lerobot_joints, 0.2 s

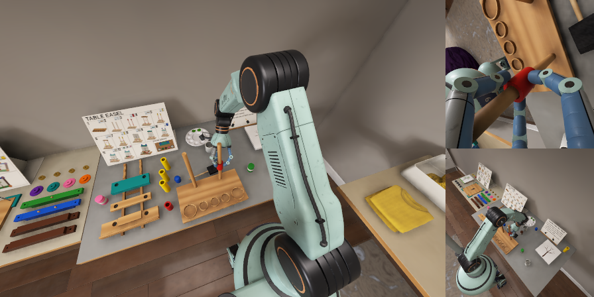R joints -3 40 96 17 71 50, 403 93 959, -50 25 -83, 41 -77 -48, 30, tips 0 -23 147, 19 11 147, -21 12 146. Torso joints 318. Base. Head -17 53. Camera 40 188 1562, 58 -18 -79, -30 -96 0
{"j1.pos": -3.3, "j2.pos": 39.7, "j3.pos": 96.3, "j4.pos": 16.7, "j5.pos": 70.8, "j6.pos": 50.4, "grip.pos": 21, "thumb_x.pos": 0.0, "thumb_y.pos": -22.7, "thumb_z.pos": 146.5, "index_x.pos": 19.1, "index_y.pos": 10.5, "index_z.pos": 146.5, "middle_x.pos": -21.4, "middle_y.pos": 12.2, "middle_z.pos": 146.1, "t1.pos": 318.1, "forward.pos": 0.0, "left.pos": 0.0, "turn_left.pos": 0.0, "pan.pos": -17.2, "tilt.pos": 52.6}

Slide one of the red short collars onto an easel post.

{"j1.pos": -3.3, "j2.pos": 45.3, "j3.pos": 96.0, "j4.pos": 17.3, "j5.pos": 65.4, "j6.pos": 48.6, "grip.pos": 11, "thumb_x.pos": 0.0, "thumb_y.pos": -19.0, "thumb_z.pos": 144.8, "index_x.pos": 15.1, "index_y.pos": 9.5, "index_z.pos": 144.5, "middle_x.pos": -16.2, "middle_y.pos": 8.2, "middle_z.pos": 143.4, "t1.pos": 318.0, "forward.pos": 0.0, "left.pos": 0.0, "turn_left.pos": 0.0, "pan.pos": -17.1, "tilt.pos": 52.6}
